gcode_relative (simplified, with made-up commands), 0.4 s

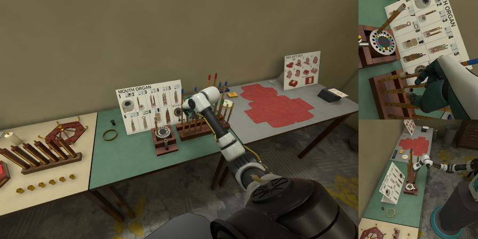R 538 -418 207, 10 -23 -97, 92 40 0, 9, tips 15 30 124, 15 64 126, 6 44 74, -10 40 66, -22 39 59. Base. Head -32 44. Camera 61 -49 762, 61 -38 -70, -53 -85 0

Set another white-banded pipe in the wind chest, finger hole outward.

G91 G1 X4.2 Y-1.3 Z-13.9 A-0.2 B-0.4 C0.1 S9.0
